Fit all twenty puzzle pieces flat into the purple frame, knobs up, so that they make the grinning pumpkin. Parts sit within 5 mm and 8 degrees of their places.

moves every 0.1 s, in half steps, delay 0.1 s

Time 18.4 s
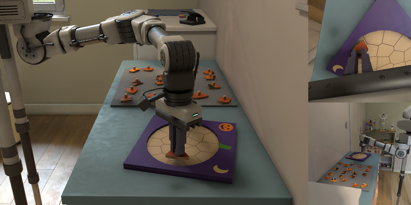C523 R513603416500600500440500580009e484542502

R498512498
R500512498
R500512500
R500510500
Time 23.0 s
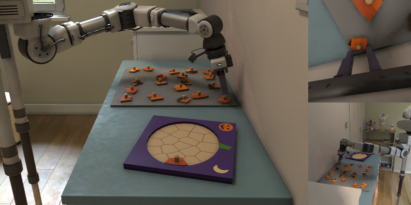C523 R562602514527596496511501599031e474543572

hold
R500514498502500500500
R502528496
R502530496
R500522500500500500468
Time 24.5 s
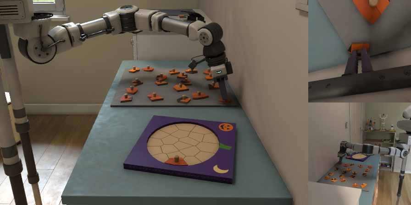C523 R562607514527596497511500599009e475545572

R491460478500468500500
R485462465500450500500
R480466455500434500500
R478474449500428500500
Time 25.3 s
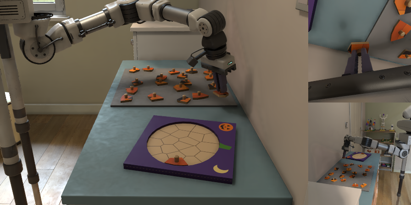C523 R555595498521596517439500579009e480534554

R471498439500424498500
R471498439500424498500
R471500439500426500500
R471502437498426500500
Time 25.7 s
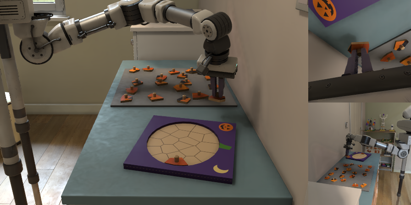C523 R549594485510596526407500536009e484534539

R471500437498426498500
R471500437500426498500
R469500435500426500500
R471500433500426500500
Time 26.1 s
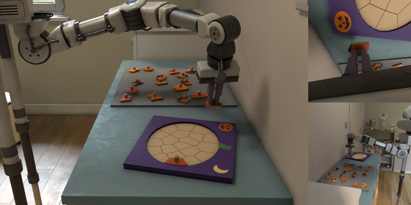C523 R543595472495596527402500482009e486536524

R471500433500426500500
R471500433500426500500
R471500433498426500500
R473500433498426498500
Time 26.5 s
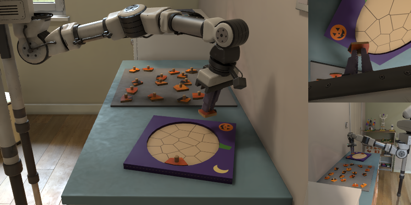C523 R536595458481596521425500433009e486540512

R473500433500426500500
R473502431500424500500
R475504431498424500500
R475504431498426500500
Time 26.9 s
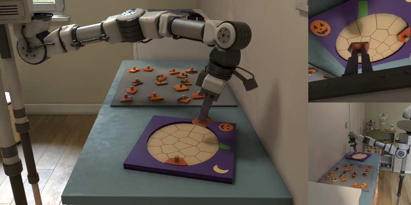C523 R530595443473596509471500404009e485542505

R475508433498426500500
R477514433500426500500
R479518437500426500500e498494502
R482524445498434500500e502494504
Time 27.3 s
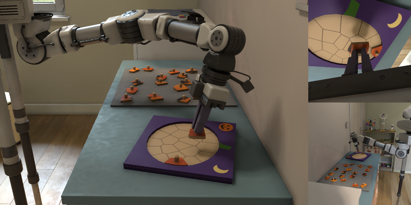C523 R525597429473596493525500403009e485543504

R486526455498446500500e502500506
R491526470498460500500e504504508
R495524484500474500500e502504506
R500518494e500504504
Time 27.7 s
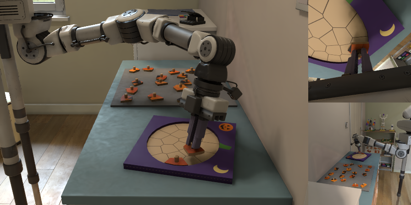C523 R522602419477596482561500421009e485542504

R500512498
R500506500500500500500
hold
hold
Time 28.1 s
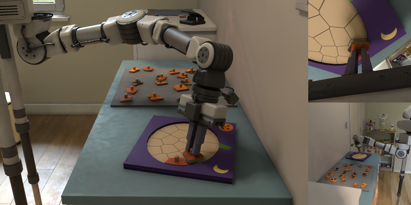C523 R522605418478596481565500424009e485543505

hold
R500500500
R500504500500500502500
R498508498
R498512498
R500512498
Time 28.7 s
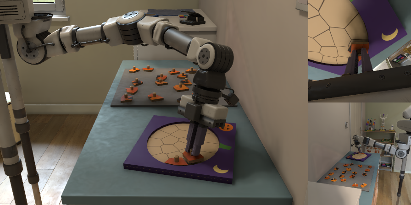C523 R522606418477596481565501424009e485544504

R500510500
R500508500
R500504500
hold
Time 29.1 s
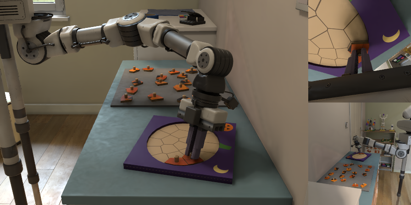C523 R522608418478596481565501424009e485545504

hold
R500500500500500500512
hold
hold
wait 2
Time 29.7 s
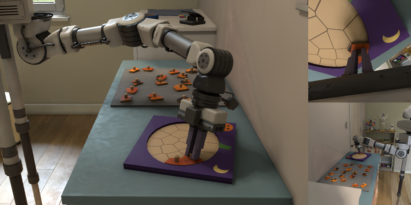C523 R522608418478596481565501424017e485545504

hold
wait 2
R500482504
R498464510
R493454532500508500500
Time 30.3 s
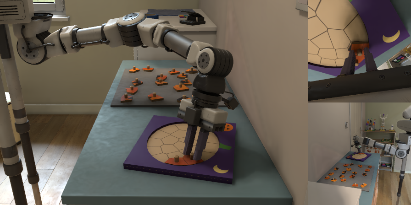C523 R522607418477596481565501424021e485544505

R490456558502516498510
R488464587504526498500
R482474603504534498500
R481486611502538496500
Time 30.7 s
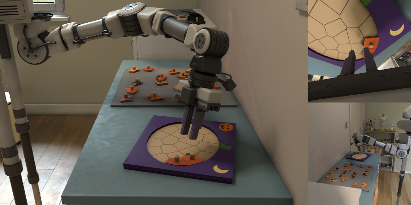C523 R520598429477596485557501418021e485537515

R483496615502540496500
R483500615502540496500
R483502613502538496500
R483502613502538496500e484506595
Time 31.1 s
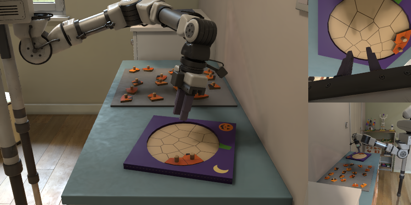C523 R516596453478597492531500405031e484533536

R483500615504540496500e480514595
R483502613502538496500
R483500613502538496500
R483500613502538496500
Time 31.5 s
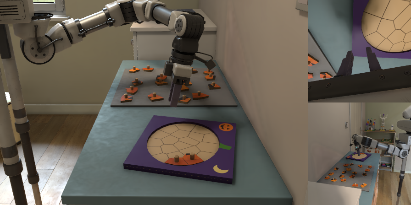C523 R513596477480598499504500400031e479533556

R483500611500538496500
R485502611500538496500
R485500611500538498500
R485500611500538498500
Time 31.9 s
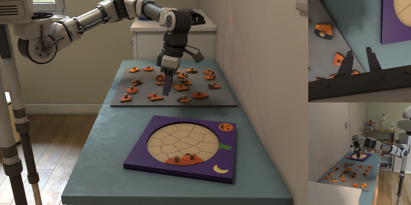C523 R509596501485599504476500403031e469533575

R485500611498538496500
R485502611498538496500
R483502611498538496500
R482500609498538496500
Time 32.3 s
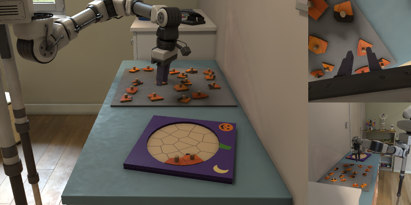C523 R506596525490599506450500414031e455534591

R485500611496538496500
R485500611496540498500e418510547
R482500609498540498500
R482500609498538498500
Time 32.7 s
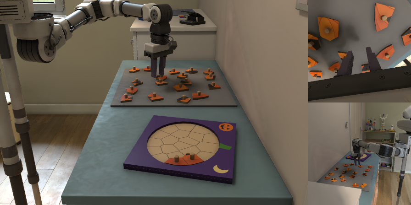C523 R503596549494600505427499431031e437538604

R484500609496538498500
R484502609496538498500
R484500609496538498500
R482500609496538498500
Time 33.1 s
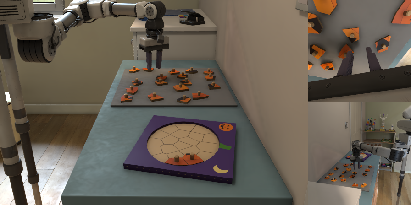C523 R499596572498600504411500454031e420542611

R482500609496538498500
R482506609496540500500
R484510607496538500500
R486518593498526500500
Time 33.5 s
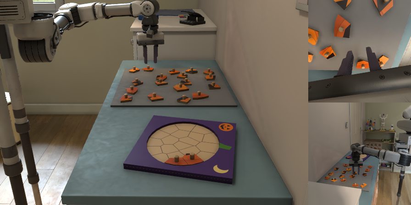C523 R495596596499600501402500481031e408547614

R487522575500516500500
R492524548500508500500
R497522526
R500512510
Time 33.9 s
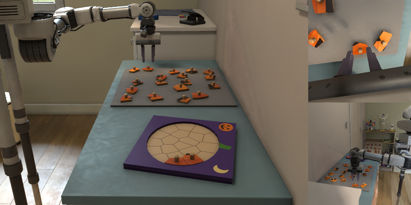C523 R493601612499600499400499495031e403551615

hold
R500500500
hold
R500502500
R500512500
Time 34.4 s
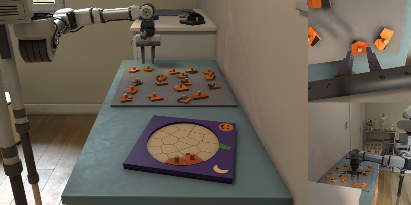C523 R493602613499600499400499495031e403552615

R502524500
R502528500
R500522498
R500512498
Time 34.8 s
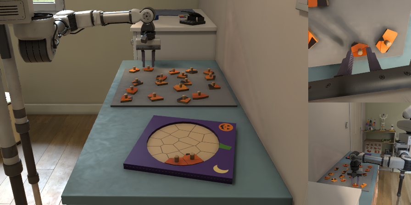C523 R493607613499600499400499495031e403554616

hold
hold
R500500502500500502468
hold
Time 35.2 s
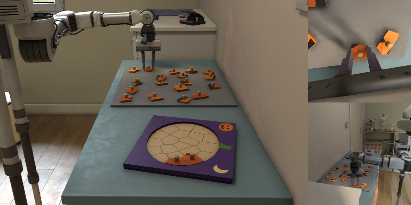C523 R493608613499600499400499495031e403555616

R500500500500500500500
hold
hold
hold
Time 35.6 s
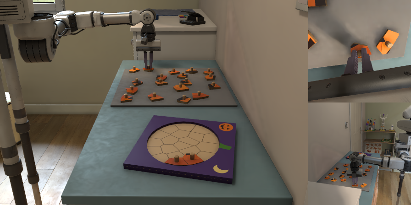C523 R493608613499600499400499495010e403555616

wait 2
R500482496
R500464490500498500500
R501452468500492500500
R504452442500484500500
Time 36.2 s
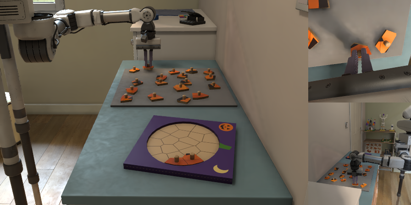C523 R493604612499600499400499494009e403553615

R507460416500474500500
R506472398500466500500
R507484388500462500500
R507494386498462500500
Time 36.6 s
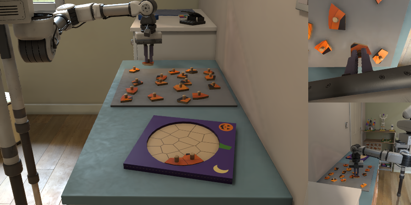C523 R494596596499600500403499477009e406547614

R505500386498460500500
R505500386500460500500
R507500386500462500500
R507500386498462498500
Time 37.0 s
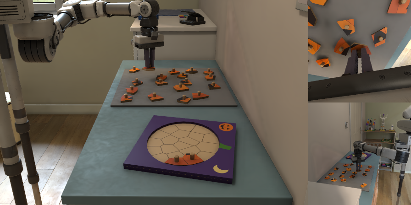C523 R495595571499600500413499450009e415542612

R507500386498462500500
R507500386500460500500
R507500386500460500500e577478465
R507500386500462498500
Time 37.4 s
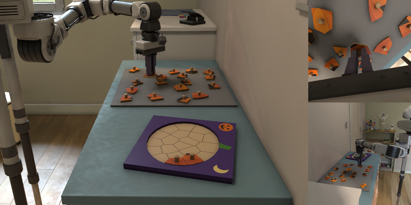C523 R497595547499600500431499428009e429536607

R507500386500462498500
R505500386500462500500e584492447
R505500386498460500500e588510442
R507500388498460500500e583500435
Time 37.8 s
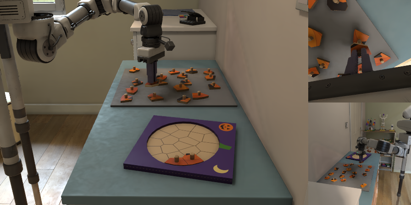C523 R498595522500600500453500412009e447532596

R507498388500462500500e579490425
R507498386500462500500e581510421
R509500386500462498500e575512417
R507500386500460498500e564498409
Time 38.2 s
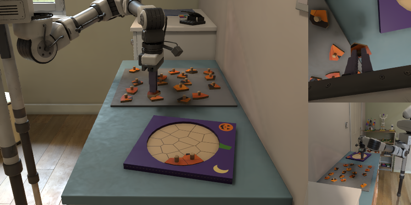C523 R499595498499600500480500402009e464533581

R507500386500460500500
R507500386500462500500
R507500386498462500500e550518402
R507498386498462498500e544524400
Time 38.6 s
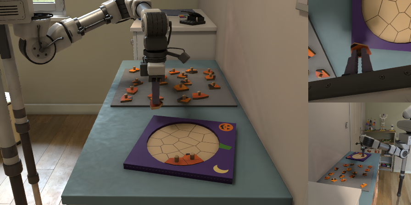C523 R501595473499600501509501400009e477531560

R507500388500462498500e534512395
R507500386500462498500
R507504386498462500500
R508512390498462500500
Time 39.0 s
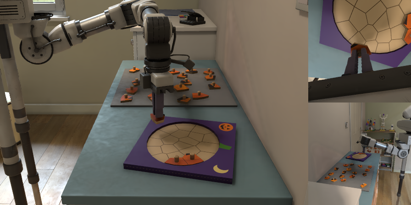C523 R502595449499600501536501407009e484534537

R506520402498466498500
R505528416500472498500
R506532442500480500500
R505532464498488500500
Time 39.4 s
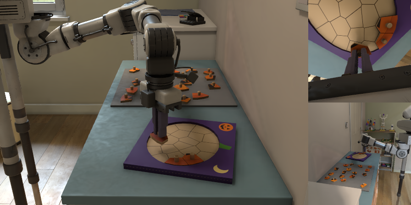C523 R503599428499600500558501419009e485537516

R501526484
R502516494
R500508500
hold
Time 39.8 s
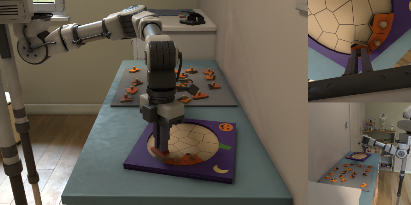C523 R503604423499600499563500422009e486540511

hold
hold
R500502500502498500500
R500506500
R500510500
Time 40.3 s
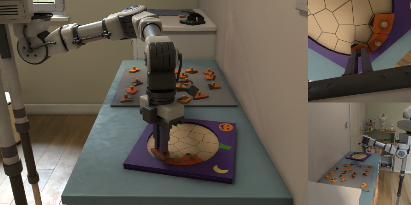C523 R503605423499600500563501422009e486540511

R500510498
R500510498
R500510498
R500508500
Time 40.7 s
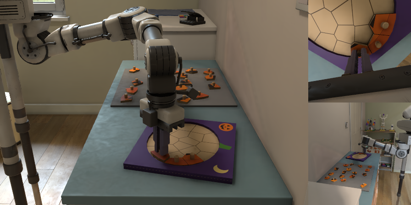C523 R503607422499600500563501422009e486541511

R498504500
hold
hold
hold
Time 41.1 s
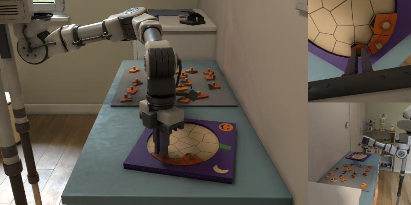C523 R503608422500600500563500422009e486541511

R500502500500500500512
hold
hold
hold
hold
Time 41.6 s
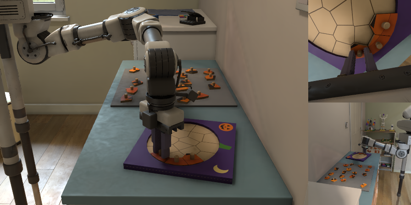C523 R503608422500600500563500422021e486541511

hold
R498482502
R496464510500502500500
R489454532500512500500
R482456559502522500510
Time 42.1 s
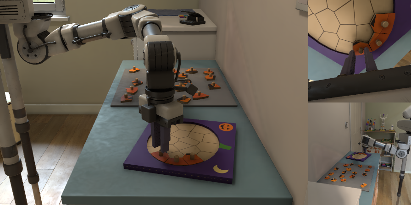C523 R503603424500600500562500421021e486539512

R475464583502536500500
R470474599500548502500
R468486609500552502500
R467494611500554500500e487502613
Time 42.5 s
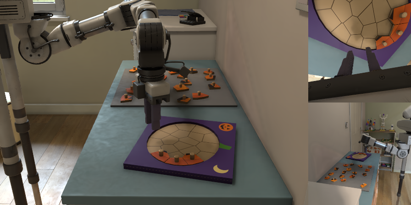C523 R497596442500600500537500407031e485534529

R467500611502554500500e481508611
R467502611502554502500e474512609
R467502611500554502500e466516609
R464500610500554502500
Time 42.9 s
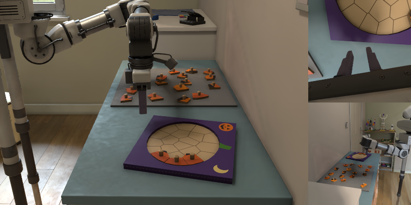C523 R490596466501600500498500400031e481535553

R464500610500554502500
R467502611502554502500
R467502611502554502500
R466502609500554502500e426538601
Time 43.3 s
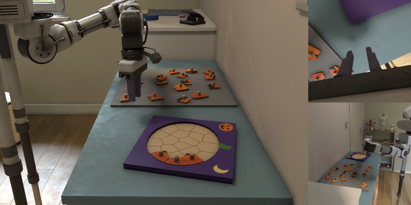C523 R483596489501600500460500408031e470538576

R466506609500554502500e418546597
R468510607500552502500e410548592
R472516595500538500500e413542572
R477522577500520500500e422538557
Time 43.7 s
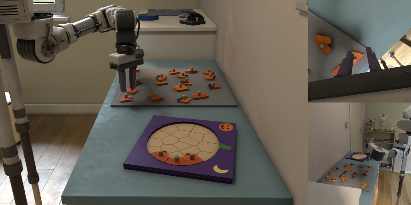C523 R477597512500600499429500430031e453547597

R484524551500508502500
R491522526
R496514510
R500506502502500500500
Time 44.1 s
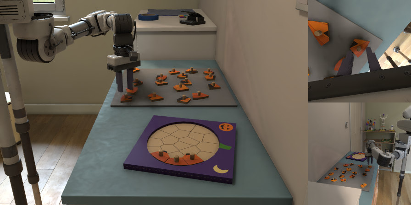C523 R474602522500600499425499434031e441554605

hold
hold
R502514502500500498500
R502526502
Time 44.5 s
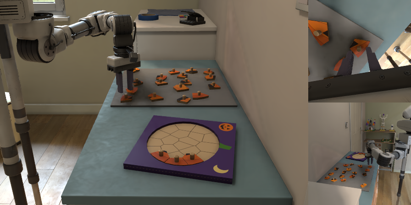C523 R474602522500600500425500434031e441554605

R502528500
R502522500
R500512500
R500504500
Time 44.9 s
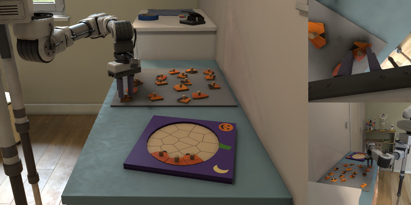C523 R474608522501600500425500434031e440556606

hold
R500500500500500500468
R500502500
hold
hold
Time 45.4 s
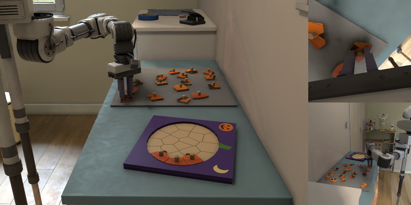C523 R474608522501600500425500434016e440556606

hold
hold
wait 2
R502482498
R504464492500498500500
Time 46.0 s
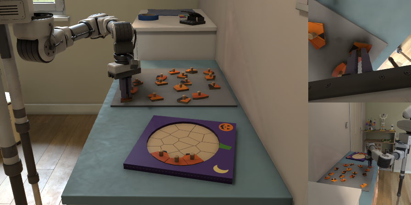C523 R474608522501600500425500434009e440556606

R515452473500484500500
R528452453500468500500
R543458430502450500500
R551470416500436498500
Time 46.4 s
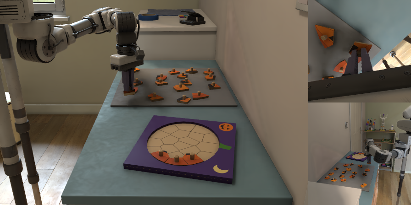C523 R478598515501600500436500423009e447550601

R554482408500430498500
R556492406500428498500
R558498404500428500500e572474409
R558500404498428498500
